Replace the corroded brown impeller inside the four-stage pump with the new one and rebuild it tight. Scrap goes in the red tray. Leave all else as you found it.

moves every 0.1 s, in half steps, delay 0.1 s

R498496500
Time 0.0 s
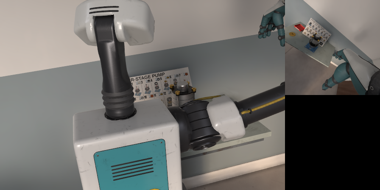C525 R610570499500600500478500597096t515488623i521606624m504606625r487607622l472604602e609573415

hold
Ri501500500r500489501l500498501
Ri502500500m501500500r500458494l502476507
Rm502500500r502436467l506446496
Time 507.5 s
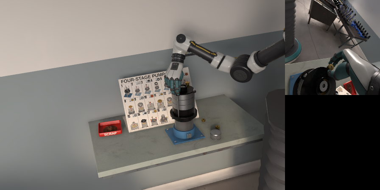C525 R535646573500600500450500413015t514531624i524561625m506561625r490540566l479539559e607617553

R503496496500588500500t504525490i498487495m499490495l501501497
R503496496500608500500i498487496r500500497l501501497
R501496494500614500500i497486495m499490496r500500497
R501496494500614500500l500500498
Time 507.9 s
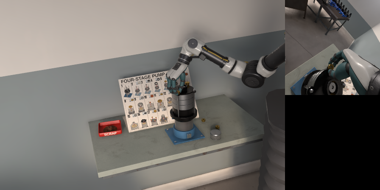C525 R535647573501600500408501461012t513533624i525560625m505560624r490540562l479540555e621626551

R499496494502614500500t506523492r500500497l500500498
R499496496502614500500
R499496496502614500500t506521492i497487495m500492496r500501497l500501498
R499496496502614500500t506520493i497488496m501494497l500501498
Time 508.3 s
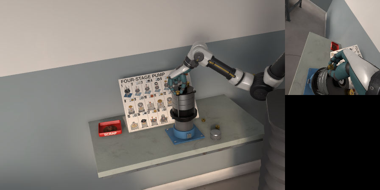C525 R535646573500600499406500535012t513532624i524560625m505559624r490540559l479540553e621635535

R499496496502614498500t506518494i498490496m501495498
R499496496500614498500t506517495r499501498l500501498
R499496496500614498500t505516495m500495498
R499496496500616498500i498490497
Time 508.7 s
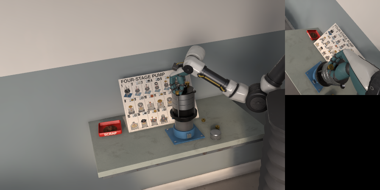C525 R535647573499600499457501590013t514531624i524560625m506560624r490541556l478542551e608636518

R497496495502614498500r500502499
R496496497502614498500t505518494m499494497
R498496498500606498500
R498494498500572498500
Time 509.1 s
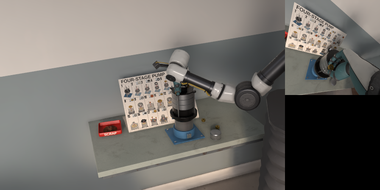C525 R535646573499600500530500595013t514531624i524559625m506560624r490543556l478542550e594627515

R498494498500534498500
Rt506519494i497489496
hold
hold
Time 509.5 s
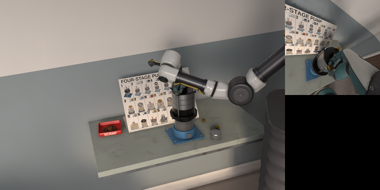C525 R535646573499600500544500590013t514532624i524560625m505560624r490543556l478542550e591624516

Rt503510497i499494498m500497499
Rt499500500i501500500m500500501
R500494498500494498500t500498500i501502500m500502500
R500496498500482498500t500496500i500504500m500504500
R500496498498448500500t501495500i500508500m500507500r500499502l500499501
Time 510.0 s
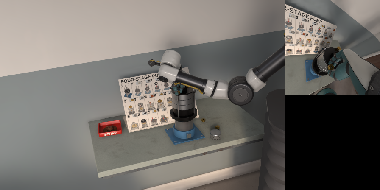C525 R535646573500600501543500591017t513529624i525561626m505562625r490543556l478542550e592625516

R501496496498414500500t502495500m501506500r500496503l500498505
R505496497500392500500t501498500i500504500m501507501r500499505l500499504
R504498499502386500500t501500500m501507501r500499504l501498504
R502498498500384500500i499500500m501502501r500500507l501499504
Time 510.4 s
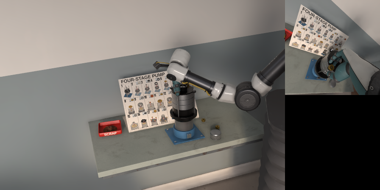C525 R535646573500600500486500599028t514525624i524568626m506568625r490541560l478540554e604634516

R500496498500386500500m500499500l501499504
R500496498500384500500l500500503
R501496496500386500500
R501496496500386500500m500499500l500500501
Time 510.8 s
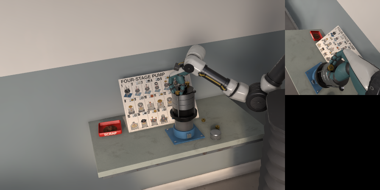C525 R535646573501600500421500561028t515525624i523568626m506569625r490540565l479539559e617636529

R501498496498386500500
R500496498498384502500
R500496498498386502500
R500496498498386500500
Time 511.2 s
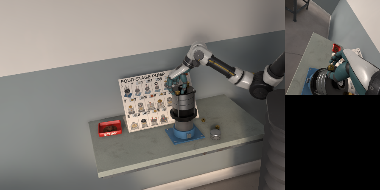C525 R535646573500600501401500488028t515525624i523568626m506568625r490540566l478539559e623629548

R500496498498386500500
R500496498498384500500
R500494498498392500500
R501494496498428500500
